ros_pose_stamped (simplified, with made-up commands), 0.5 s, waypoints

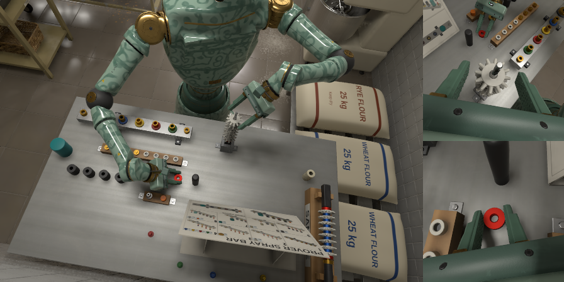R 548 -262 17, 10 70 -71, 99 -15 -1, 31. L 462 -27 258, 11 -70 -70, -99 -15 -1, 70. Base. Camera 850 -275 1029, -38 17 -91, 27 96 6
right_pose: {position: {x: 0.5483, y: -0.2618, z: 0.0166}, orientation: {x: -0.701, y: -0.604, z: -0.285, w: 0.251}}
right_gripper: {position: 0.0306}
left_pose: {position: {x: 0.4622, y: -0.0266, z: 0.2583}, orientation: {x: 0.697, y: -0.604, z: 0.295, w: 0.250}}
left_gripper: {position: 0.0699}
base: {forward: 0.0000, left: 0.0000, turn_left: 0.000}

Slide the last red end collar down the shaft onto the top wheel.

right_pose: {position: {x: 0.5433, y: -0.2487, z: 0.0745}, orientation: {x: -0.701, y: -0.604, z: -0.285, w: 0.250}}
right_gripper: {position: 0.0207}
left_pose: {position: {x: 0.4532, y: 0.0368, z: 0.2699}, orientation: {x: 0.697, y: -0.604, z: 0.295, w: 0.250}}
